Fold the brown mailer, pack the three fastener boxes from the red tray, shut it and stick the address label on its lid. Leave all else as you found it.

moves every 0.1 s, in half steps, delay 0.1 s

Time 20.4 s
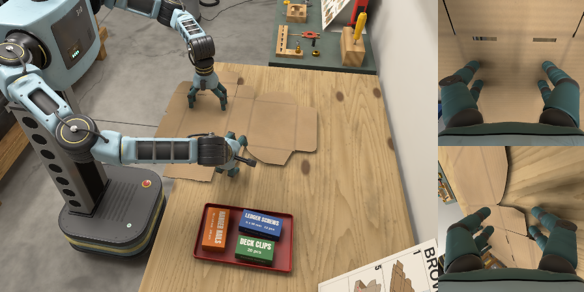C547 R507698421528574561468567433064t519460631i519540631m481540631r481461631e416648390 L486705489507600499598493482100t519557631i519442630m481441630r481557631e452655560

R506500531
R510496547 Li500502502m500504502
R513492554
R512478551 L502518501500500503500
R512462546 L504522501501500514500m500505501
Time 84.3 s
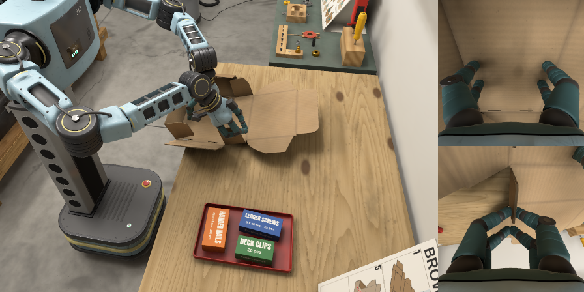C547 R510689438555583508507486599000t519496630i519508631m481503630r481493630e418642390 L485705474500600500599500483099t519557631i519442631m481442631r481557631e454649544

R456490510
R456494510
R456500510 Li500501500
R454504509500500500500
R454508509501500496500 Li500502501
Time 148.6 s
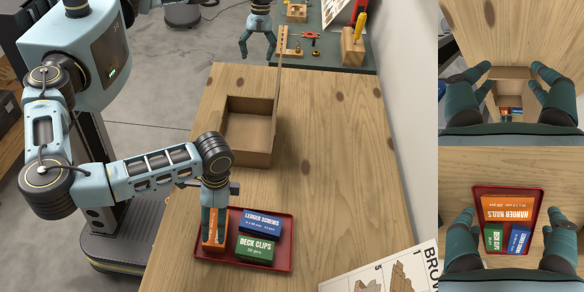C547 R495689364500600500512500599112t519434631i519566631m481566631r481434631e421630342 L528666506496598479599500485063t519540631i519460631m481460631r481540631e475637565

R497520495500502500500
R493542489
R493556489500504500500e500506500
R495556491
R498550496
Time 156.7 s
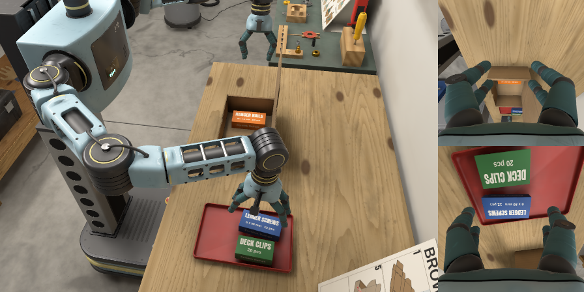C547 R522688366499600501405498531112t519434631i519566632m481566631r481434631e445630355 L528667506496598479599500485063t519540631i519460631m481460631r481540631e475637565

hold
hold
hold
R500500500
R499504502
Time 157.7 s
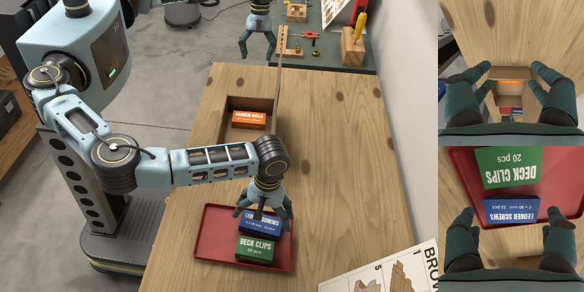C547 R523695367500600500405500531112t519434631i519566632m481566631r481434631e447632357 L528666506497598479599500485063t519540631i519460631m481460631r481540631e475637565

R497546500
R497532500
hold
hold
Rt500505500i500495500m500495500r500505500
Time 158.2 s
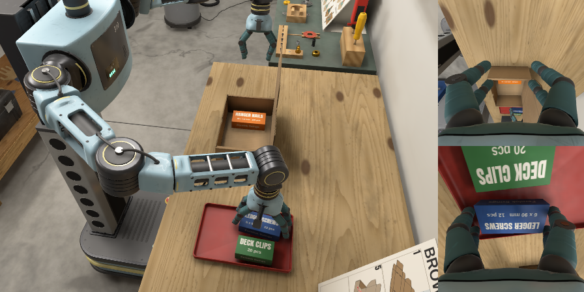C547 R524702367500600500405500531112t519434631i519566632m481566631r481434631e448636358 L528666506496598479599500485063t519540631i519460631m481460631r481540631e475637565

hold
Rt500504500r500504500
Rt500504500i500502500m500496500r500504500
Rt500503500m500501500r500504500
Rt500499500r500504500
Rt500503501i500495501m500494502r500504501
Rt500510502i500483504m500482504r500514503
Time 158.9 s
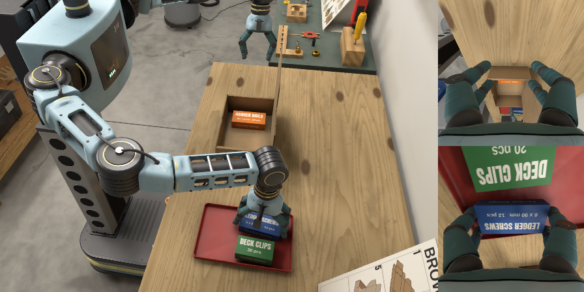C547 R524703367500600500405500531109t519440631i519565632m481564631r481441631e448636358 L528667506496598479599500485063t519540631i519460631m481460631r481540631e475637565

Rt500518502i500473504m500472503r500525503
Rt500519502i500472504m500470503r500529503
R497494500m500472503
R497470500
R493442502r500527502
R481420510e485464483
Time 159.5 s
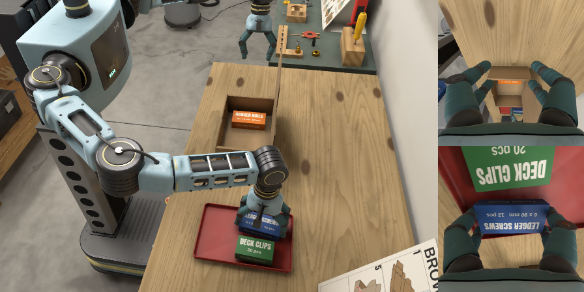C547 R524702367500600500405500531101t519443632i519560632m481560632r481443632e448636358 L528667506496598479599500485063t519540631i519460631m481460631r481540631e475637565

R461412522e472458472
R433418541e455462461
R409430560e445476457
R411444587502498501500e460484470
R426458610500494503500e486486489
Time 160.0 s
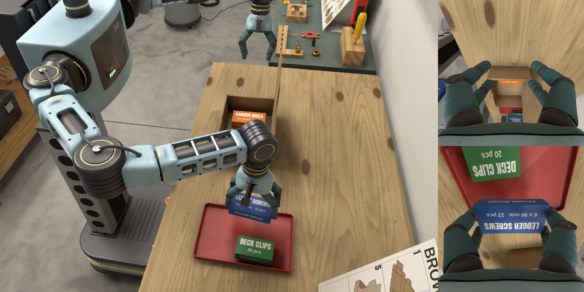C547 R515686372501600500405501531101t519443632i519560632m481560632r481443632e441629351 L528666506496598479599501485063t519540631i519460631m481460631r481540631e475637565

R458472628500492503500e520490516
R481484640500490503500
R499490646502490501500
R505494649502490501500
R508496648502490501500
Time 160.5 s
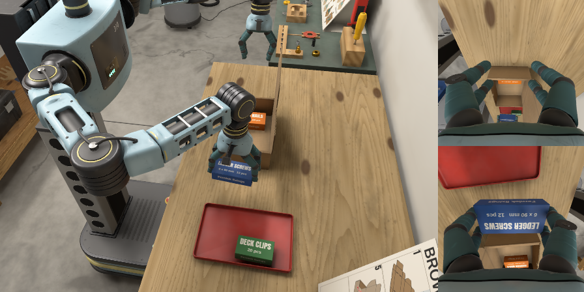C547 R507681397500600499403501526101t519443632i519560632m481560632r481443632e443627353 L528666506496598479599501485063t519540631i519460631m481460631r481540631e475637565

R508496648502488501500
R511496648502488501500
R512496647501490498500
R518498639501490498500
R526500627501492498500
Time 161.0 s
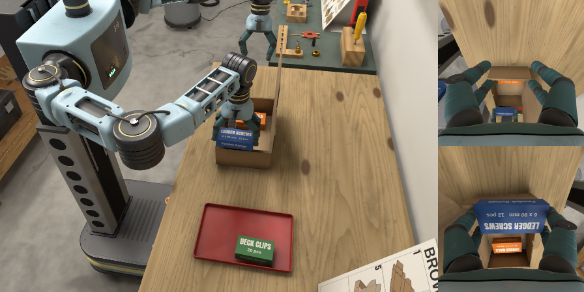C547 R509680427499600499402499519101t519443632i519560632m481560632r481443632e458627370 L528667506496598479599500485063t519540631i519460631m481460631r481540631e475637565

R539506604
R546508579
R536508548
R521504522
hold
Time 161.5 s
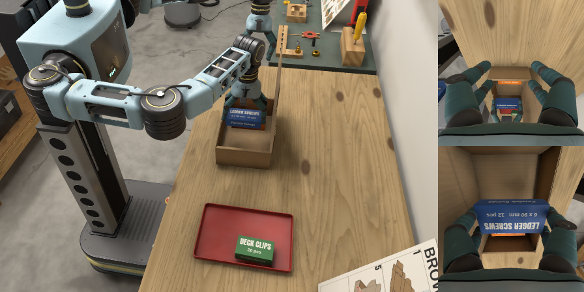C547 R516682448499600499401499515101t519443632i519560632m481560632r481443632e467628390 L528667506496598479599500485063t519540631i519460631m481460631r481540631e475637565

hold
hold
hold
hold
hold
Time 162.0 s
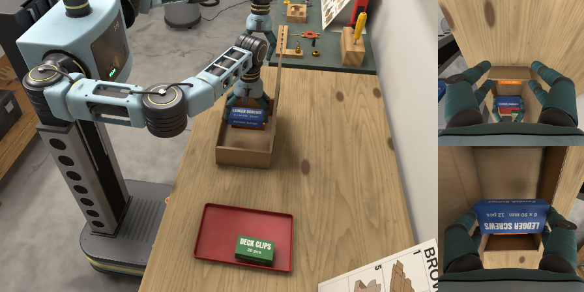C547 R517682449500600500401500515101t519443632i519560632m481560632r481443632e467628391 L528667506496598479599500485063t519540631i519460631m481460631r481540631e475637565

R497498495
hold
Ri500475503
hold
hold
R500518497
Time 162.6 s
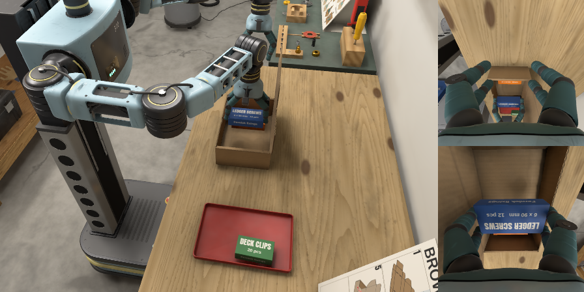C547 R517682448500600500401500515101t519443632i519560632m481560632r481443632e467628390 L528667506496598479599500485063t519540631i519460631m481460631r481540631e475637565

R501538498
R501560498
R500568497
R497570497
R497568497
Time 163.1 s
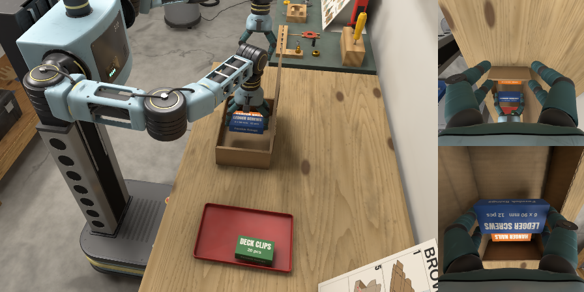C547 R518690448499600500401499515101t519443632i519560632m481560632r481443632e467632391 L528667506496598479599500485063t519540631i519460631m481460631r481540631e475637565

R496558499
R497546500t500514502i500481503m500479503r500520502
R497528500t500504501i500494502m500493502r500507502
Rt500499500i500501500m500501500r500499500
R497504497t500497500i500502500m500503500r500497500
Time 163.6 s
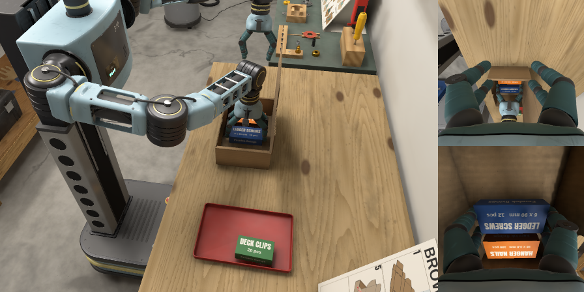C547 R518702448499600500401500515102t519443631i519561632m481561632r481442632e467637392 L528667506496598479599500485063t519540631i519460631m481460631r481540631e475637565

Rt500497500r500497500
Rm500501501
hold
Rm500499500
R498492499
R496462499
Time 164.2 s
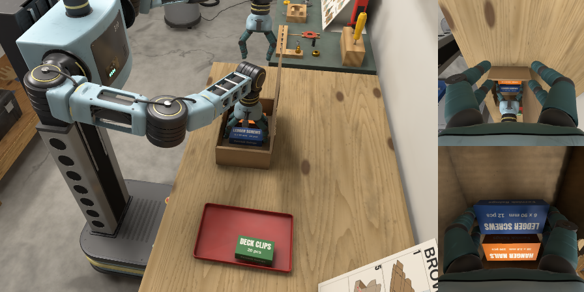C547 R518703448500600500401500515109t519439631i519564632m481564632r481438632e466637392 L528667506496598479599500485063t519540631i519460631m481460631r481540631e475637565

R493428499m500499500
R491402498t500498500i500501500r500499500
R489394488t500501500i500497500m500497500r500502500
R484412450t500505501i500494502m500494502r500506502
R475440407500502500500t500502499i500497499m500498499r500502499
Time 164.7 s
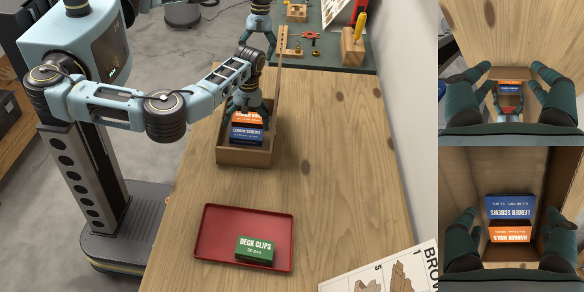C547 R517688447500600500401500516107t519439631i519562632m481561632r481439632e467631390 L528667506496598479599500485063t519540631i519460631m481460631r481540631e475637565

R468466371t500504501i500494501m500494501r500506501
R465484350500504500500t500510502i500485502m500484502r500516502
R463492343t500499500i500502499m500502499r500498499
R461496342500504503500
R461498342
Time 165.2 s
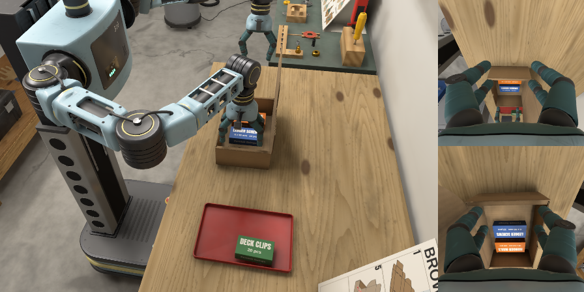C547 R511682421501600500402501517094t519444632i519554633m481553633r481447633e458628369 L528666506496598479599500485063t519540631i519460631m481460631r481540631e475637565

R461500342499504502500
R461500342499504502500
R461498342e415490433
R463498340499504502500
R466498343499504502500
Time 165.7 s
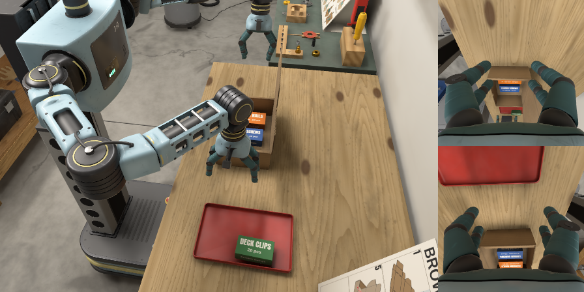C547 R504681390501600501402500520103t519441631i519560631m481560631r481441631e440628351 L528666506496598479599500485063t519540631i519460631m481460631r481540631e475637565

R476502343499504502500
R492508349499504502500
R526518367
R558526387
R588534412
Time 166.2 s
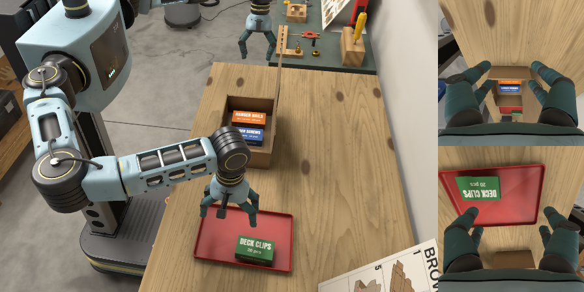C547 R504683360500600501402499522104t519441631i519560631m481560631r481441631e428627344 L528666506497598479599500485063t519540631i519460631m481460631r481540631e475637565

R597536432
R574528457
hold
R514504493
hold
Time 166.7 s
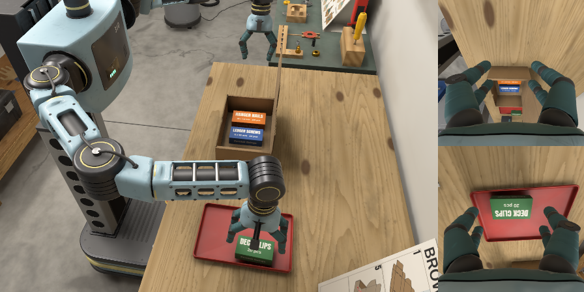C547 R518689348499600501403499522104t519440631i519560631m481560631r481441631e441630352 L528667506496598479599500485063t519540631i519460631m481460631r481540631e475637565

hold
hold
R497522503t500497500i500502500m500503500r500497500
R496544505
R495556503500498500500
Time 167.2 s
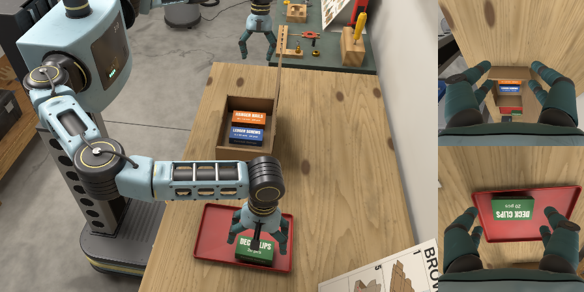C547 R519690348500600500403500522107t519439631i519561631m481561631r481439631e442630352 L528667506496598479599500485063t519540631i519460631m481460631r481540631e475637565

R495556503
R496550502
R497546500
R497532500498500499500
hold
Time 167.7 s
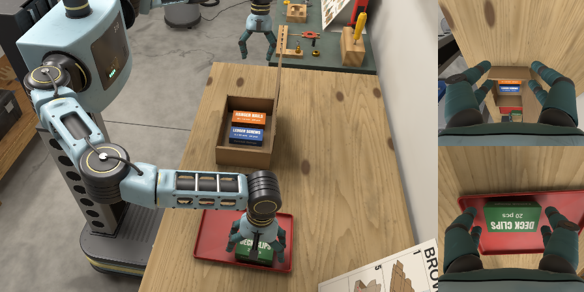C547 R518701349499600500402499521109t519437631i519562631m481563631r481437631e442634353 L528666506497598479599500485063t519540631i519460631m481460631r481540631e475637565

hold
Rt500504500i500495500m500495500r500505500
hold
Rt500504500m500495500r500505500
Rt500504500i500496500m500495500r500505500
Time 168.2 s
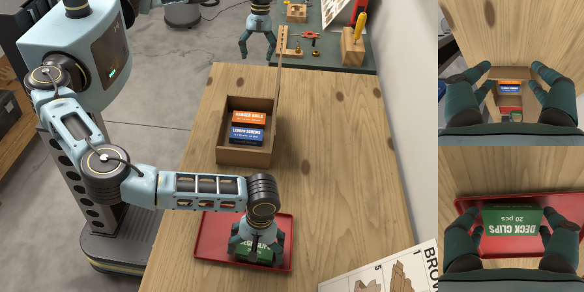C547 R518703348500600500402500521101t519441631i519558631m481559631r481442631e442635353 L528666506496598479599500485063t519540631i519460631m481460631r481540631e475637565

Rt500504500i500496500m500495500r500505500
Rt500504500i500496500m500495500r500505500
Rt500504500i500496500m500496500r500505500
Rt500504500i500496500m500495500r500505500
Rt500504500i500496500m500499500r500505500
Rt500504500i500501500m500501500r500499500
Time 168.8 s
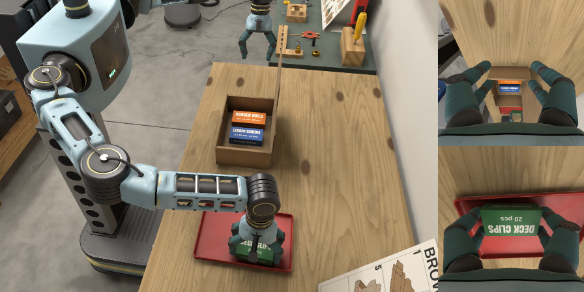C547 R518703348500600500402500521088t519449631i519553631m481553631r481449631e442635353 L528666506496598479599500485063t519540631i519460631m481460631r481540631e475637565

Rt500505500i500491501m500490501r500510501
Rt500511501i500479501m500478501r500520501
R499494502t500516500i500469499m500469499r500529499
R499470502t500517500i500471499
R495442503
R481418510
R461412522
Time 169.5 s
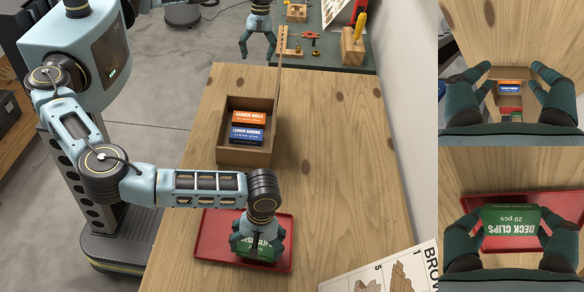C547 R518697349500600500402500521084t519450631i519551631m481550631r481450631e442634353 L528667506496598479599500485063t519540631i519460631m481460631r481540631e475637565

R435416545
R419428568e436470461
R423444595
R441460617502498501500
R468476637503496503500
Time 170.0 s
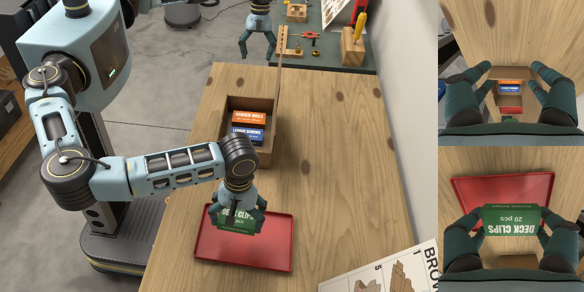C547 R506683360501600499402501521084t519450631i519551631m481550631r481450631e431628345 L528666506496598479599500485063t519540631i519460631m481460631r481540631e475637565

R489488646
R504494650503496503500
R508496651502496501500
R509496650502496501500
R509496650502496501500e578494556
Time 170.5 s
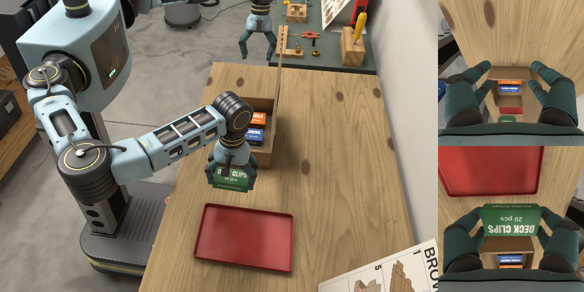C547 R505681389500600499402500519084t519450631i519551631m481550631r481450631e437627349 L528667506496598479599501485063t519540631i519460631m481460631r481540631e475637565

R509496650502494501500
R512496647
R518498639501496498500
R526502627
R539508604501498498500
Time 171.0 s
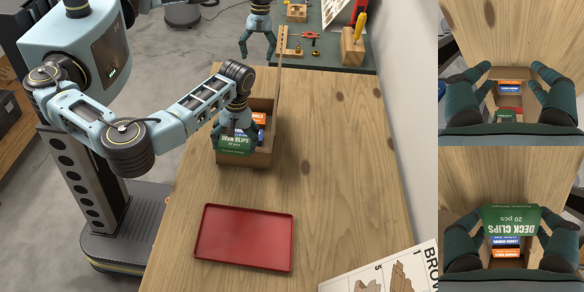C547 R508680419500600499401500516084t519450631i519551631m481550631r481450631e453627362 L528666506497598479599500485063t519540631i519460631m481460631r481540631e475637565

R546510579
R538508549
hold
hold
hold
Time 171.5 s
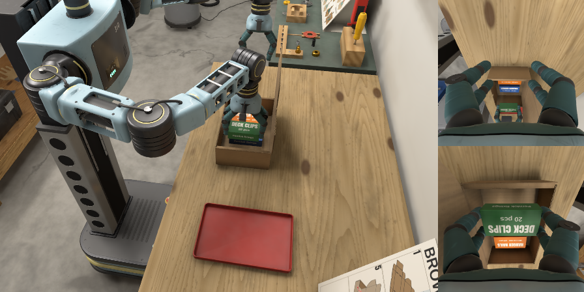C547 R515682432499600500401499515084t519450631i519551631m481550631r481450631e462627376 L528667506496598479599500485063t519540631i519460631m481460631r481540631e475637565

hold
hold
R501520498
R501542498
R501562498
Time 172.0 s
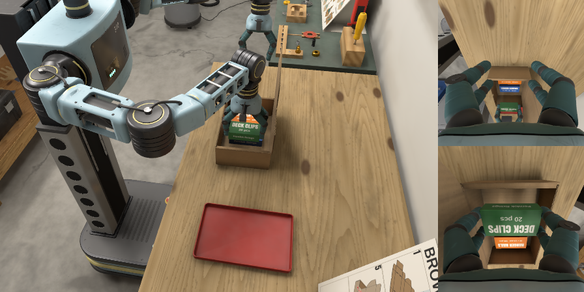C547 R515683432500600500401500515084t519450631i519551631m481550631r481450631e462628376 L528667506496598479599500485063t519540631i519460631m481460631r481540631e475637565

R498568499
R498570499
R498570499
R498560499
R497548500t500512501i500479500m500479500r500521500
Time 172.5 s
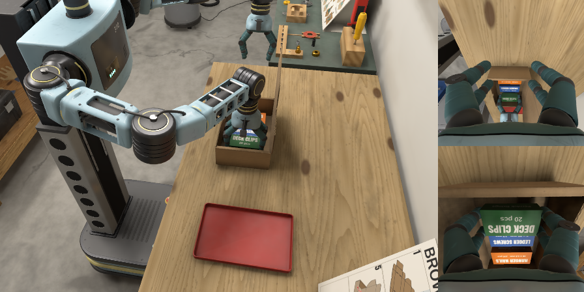C547 R515698432500600500401500515084t519450631i519551631m481550631r481450631e462634377 L528666506496598479599500485063t519540631i519460631m481460631r481540631e475637565

R496530499t500504501i500493501m500493501r500507501
Rt500499500i500501500m500501500r500499500
Rt500497500i500503500m500503500r500497500
Rt500497500i500503500m500503500r500497500
hold
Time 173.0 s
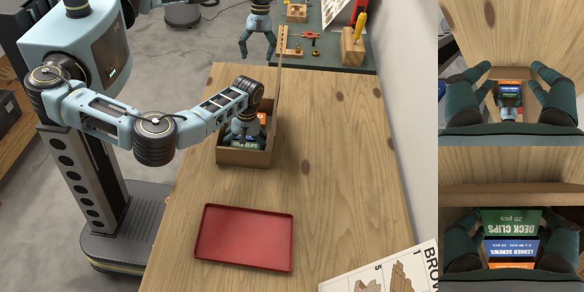C547 R515703432500600500401500515090t519447631i519554631m481553631r481447631e462637378 L528666506496598479599500485063t519540631i519460631m481460631r481540631e475637565

R498492499t500498500i500501500
R497464497r500499500
R496432499m500501500
R494406498
R492400494t500505500i500495500m500495500r500505500
R488406470t500511500i500489500m500489500r500511500
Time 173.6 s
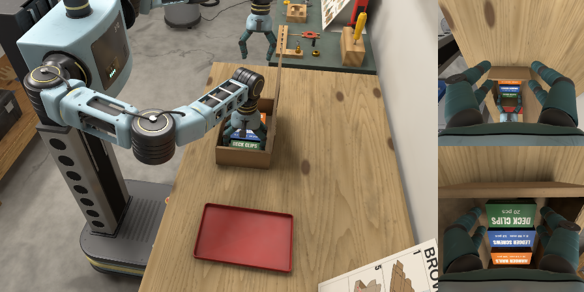C547 R515694432500600500401500515093t519445631i519554631m481555631r481445631e462633377 L528667506496598479599500485063t519540631i519460631m481460631r481540631e475637565

R483418442t500511500i500489500m500489500r500511500
R476434413t500511500i500489500m500489500r500511500
R471448394t500500499i500499500m500499500r500501500
R470456382t500505500i500492500m500492500r500508500
R472458379502500501500i500496500m500496500r500504500
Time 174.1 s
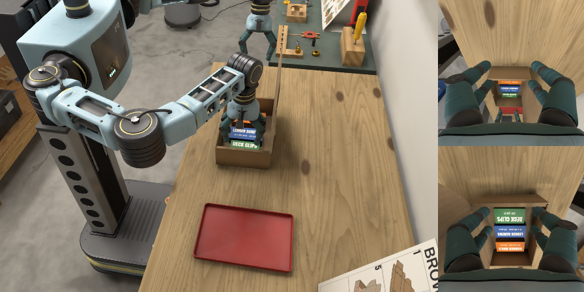C547 R512678420501600500401501515068t519458631i519542631m481542632r481458631e456626367 L528667506496598479599500485063t519540631i519460631m481460631r481540631e475637565

R479458380510500500500t500505500
R487456383518500500500t500503499i500495499m500496499r500505499
R499458396528500497500t500509499i500485498m500485498r500515498
R507462415533500494500t500504500i500495500m500495500r500505500
R509474445527500496500t500498500i500503500m500503500r500497500
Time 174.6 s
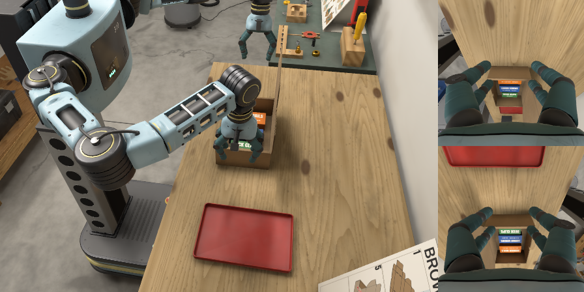C547 R509670397501600509401500515053t519465631i519534631m481534631r481466631e443625353 L528666506496598479599500485063t519540631i519460631m481460631r481540631e475637565

R503486471515500497500
R500494490
hold
hold
hold
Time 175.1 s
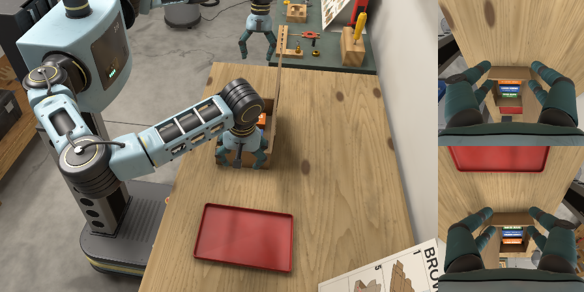C547 R510666390503598521401500515057t519463631i519536631m481537631r481464631e439626350 L528666506496598479599500485063t519540631i519460631m481460631r481540631e475637565

hold
hold
R497500503
hold
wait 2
R531490494t500506500i500494500m500494500r500506500 L531492497t500494500i500506500m500506500r500494500
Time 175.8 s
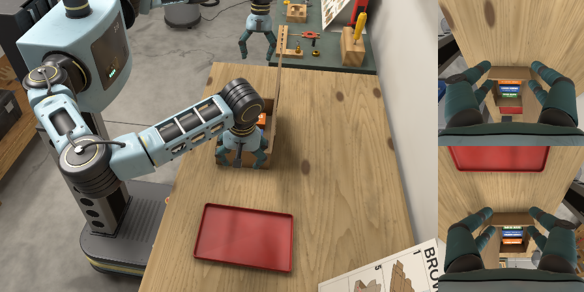C547 R510667391503598521401500515057t519463631i519536631m481537631r481464631e439626350 L528666506496598479599500485063t519540631i519460631m481460631r481540631e475637565

R564484488t500512500i500488500m500488500r500512500 L565484493t500488500i500512500m500512500r500488500
R589478490t500512500i500488500m500488500r500512500e571480558 L589478482t500488500i500512500m500512500r500488500
R591482502t500511500i500488500m500488500r500512500 L588480471t500488500i500512500m500512500r500488500
R571486530t500508500m500491500 L560484451501500496500t500487500i500512500m500512500r500488500
R545490555t500504500i500494499m500493499r500506499 L526490433t500497500i500506500m500506500r500494500
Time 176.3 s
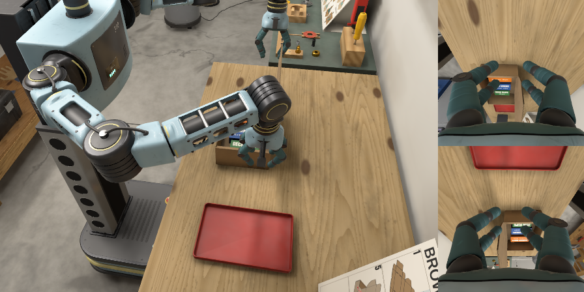C547 R524664390502598521401499515029t519478631i519523631m481523631r481477631e448623357 L542664503495598479599502485035t519525631i519474631m481474631r481526631e481634555

R526494573498500496500t500503500i500496500m500496500r500504500 L502494422t500495498i500508498m500508498r500492498
R518496579i500496499m500496499r500504499 L490498417t500494500i500505500m500504500r500495500
R513500575t500507498i500489497m500489497r500511497 L489500424500500497500t500495500m500504500r500495500
R511500566t500504501i500496501m500496501r500503501 L491500436t500496501i500503501m500503501r500496501
R506500543t500503501i500498501m500498501r500502501 L493500458t500495500i500504500m500504500r500496500
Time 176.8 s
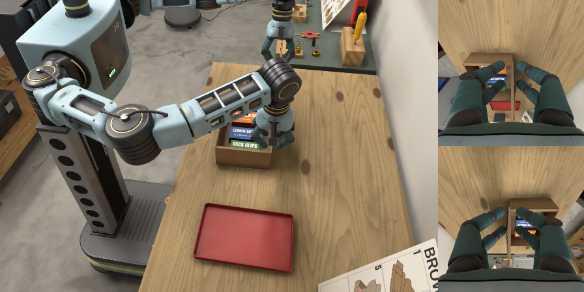C547 R530663404503598520401500515013t519485630i519514629m481514629r481486629e456622367 L543663487497598480599499485017t519516631i519483631m481482631r481517631e486633545

Rt500502501i500499502m500499502r500501502 L493498477t500495500i500505500m500504500r500495500
Rt500505500i500497501m500496501r500503501 Lt500494500i500505500m500505500r500495500
Rt500505500i500496500m500495500r500504500 Lt500495500i500505500m500504500r500495500
Rt500505500i500495500m500494500r500505500 Lt500499500i500505500m500504500r500495500
Rt500505500i500495500m500494500r500505500 Li500505500m500505500r500495500
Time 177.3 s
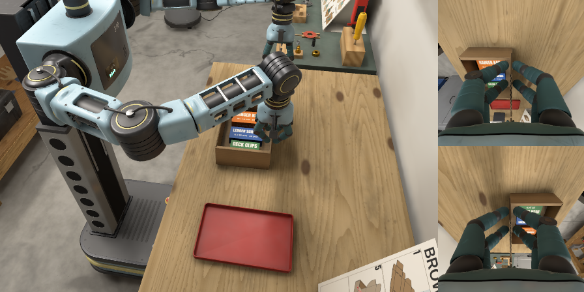C547 R531663408504598520401501515004t519490631i519510631m481510631r481489631e458622369 L542663483498598480599499485003t519509631i519490631m481488631r481510631e487633542

Rt500505500i500495500m500495500r500505500 Li500505500r500495500
Rt500502499i500497499m500496498r500503499 Li500500499m500505500r500500499
Rt500507496i500489494m500488493r500511494 Lt500499499i500501499m500503500r500498499
Rt500512493i500481489m500480489r500518490 Lt500493497i500510496m500508496r500489495
Rt500515492i500478487m500477487r500522488 Lt500488495i500518492m500515492r500481491
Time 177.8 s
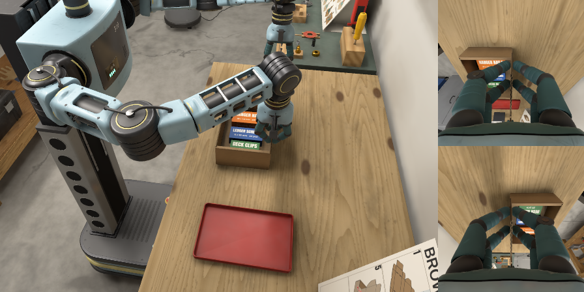C547 R531663408504598520401501515000t519493631i519507631m481507631r481492631e458622369 L542663483498598479599499485001t519509631i519492631m481492631r481509631e487633541

R496498502500504500500t500514493r500521488 L496498502500496500500t500485493i500522488m500521488r500476487
R489498504502524504500i500479488 L489498501499476504500
R481498505504548508500 L480498502498454509500m500520488
R475498508507566511500 L472498500497436513500
R473498511508574512500 L470498499496426515500
